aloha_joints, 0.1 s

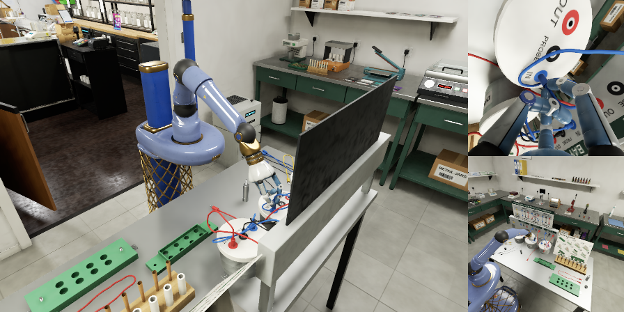R joints 40 43 34 88 -32 24 9, 695 -160 148, 55 -3 -83, 83 -5 55, 17, tips 0 28 100, 9 5 144, -9 5 145. Torso joints 580. Base. Camera 1103 -832 794, -56 65 -51, 75 66 2
[0.692, 0.749, 0.587, 1.539, -0.567, 0.413, 0.165, 0.12, 0.000, 0.028, 0.100, 0.009, 0.005, 0.144, -0.009, 0.005, 0.145, 0.580, 0.000, 0.000, 0.000]

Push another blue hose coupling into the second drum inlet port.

[0.695, 0.746, 0.595, 1.530, -0.561, 0.428, 0.158, 0.01, 0.000, 0.028, 0.101, -0.002, 0.001, 0.138, 0.002, 0.001, 0.139, 0.580, 0.000, 0.000, 0.000]
